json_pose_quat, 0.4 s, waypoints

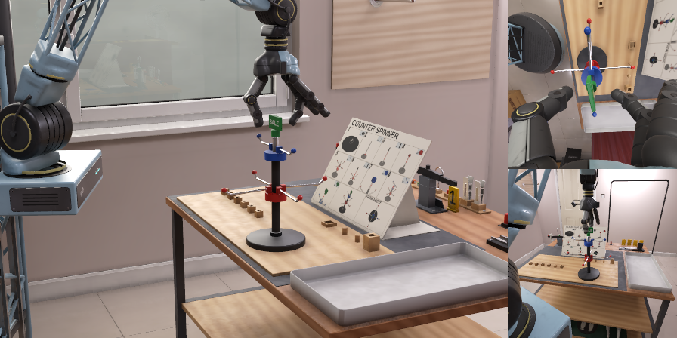R 646 149 348, 0 0 -100, 96 27 0, 69, tips 0 -47 176, 30 121 160, 0 45 178, -30 125 157. Base. Camera 564 -1870 702, 1 97 -24, 100 -1 -1
{"arm": {"position": [0.646, 0.149, 0.348], "rotation": [0.001, -0.605, -0.796, 0.002], "gripper": 0.069, "thumb": [0.000, -0.047, 0.176], "index": [0.030, 0.121, 0.160], "middle": [0.000, 0.045, 0.178], "ring": [-0.030, 0.125, 0.157]}, "base": [0.000, 0.000, 0.000]}

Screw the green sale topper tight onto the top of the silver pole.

{"arm": {"position": [0.645, 0.150, 0.348], "rotation": [0.000, -0.305, -0.952, 0.002], "index": [0.030, 0.126, 0.156]}, "base": [0.000, 0.000, 0.001]}
